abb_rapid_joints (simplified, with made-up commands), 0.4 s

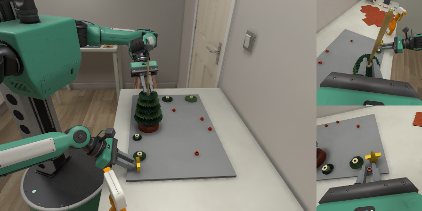R joints 62 65 -83 122 -148 42 53, 594 -236 29, 69 33 -64, 42 -91 0, 17. L joints 80 39 -76 120 -116 55 29, 571 2 198, 44 -63 -64, -82 -57 0, 16. Torso joints 545. Base. Camera 829 -668 591, -25 80 -55, 95 32 2
T_ROB_R: MoveAbsJ [62.4,64.6,-83.4,121.9,-148.3,42.4,53.2], v10, fine, tool0;
T_ROB_R: g_MoveTo 17.2;
T_ROB_L: MoveAbsJ [79.9,39.1,-75.7,119.6,-115.7,55.1,29.3], v10, fine, tool0;
T_ROB_L: g_MoveTo 16.2;
Set_torso [544.9];
Set_base [0.0,0.0,0.0];

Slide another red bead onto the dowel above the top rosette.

T_ROB_R: MoveAbsJ [64.8,68.2,-81.9,127.2,-143.7,44.9,51.4], v150, fine, tool0;
T_ROB_R: g_MoveTo 16.1;
T_ROB_L: MoveAbsJ [79.9,39.2,-75.7,119.7,-115.8,55.1,29.3], v10, fine, tool0;
T_ROB_L: g_MoveTo 31.2;
Set_base [0.1,-0.2,0.0];
